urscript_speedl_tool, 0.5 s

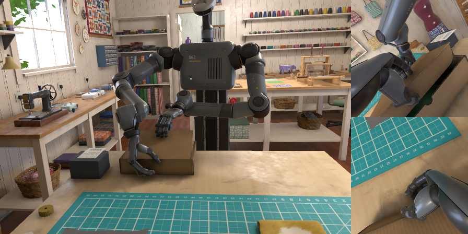R -101 423 939, 77 64 2, -54 67 -52, 28, tips 16 23 124, 25 68 125, 6 68 125, -14 68 121. L -67 365 1142, -21 91 -37, 44 42 79, 48, tips 17 -15 124, 27 -80 125, 6 -80 125, -16 -80 121. Base. Camera 470, -1 24 97, 100 4 0

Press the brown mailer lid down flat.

speedl(in_tool([0.000, 0.000, 0.000, 0.00, 0.00, 0.00]), a=5) # right
rq_move(162) # right
set_thumb([0.000, 0.003, 0.000]) # right
set_index([0.000, 0.000, 0.000]) # right
set_middle([0.000, 0.000, 0.000]) # right
set_ring([0.000, 0.000, 0.000]) # right
speedl(in_tool([0.001, 0.006, 0.007, 0.02, 0.00, 0.00]), a=5) # left
rq_move(164) # left
set_thumb([-0.001, 0.002, 0.002]) # left
set_index([0.000, 0.000, 0.000]) # left
set_middle([0.000, 0.000, 0.000]) # left
set_ring([0.000, 0.000, 0.000]) # left
set_base([0.000, 0.000, 0.000])
